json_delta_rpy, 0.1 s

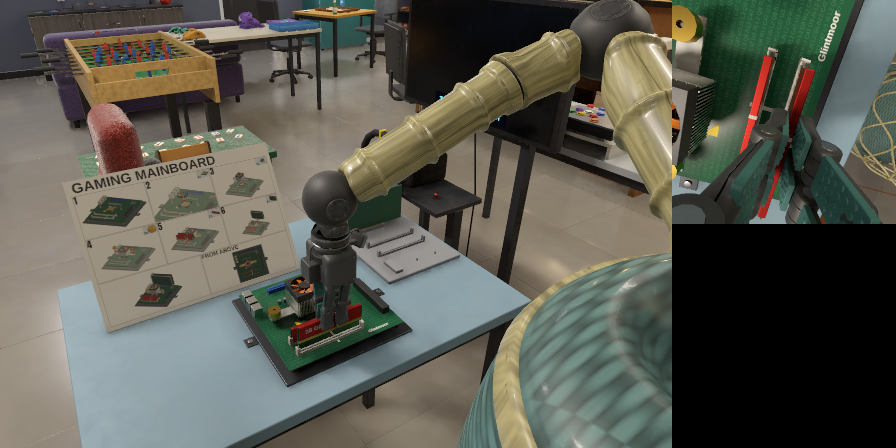R 605 -49 81, 0 0 -100, -100 0 0, 6. Base. Camera 15 281 651, 75 -44 -49, -51 -86 -1

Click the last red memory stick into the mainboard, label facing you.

{"arm": {"position": {"x": -0.1, "y": 0.0, "z": -1.8}, "rotation": {"roll": -0.4, "pitch": -0.2, "yaw": 0.0}, "grip": 0.00}}
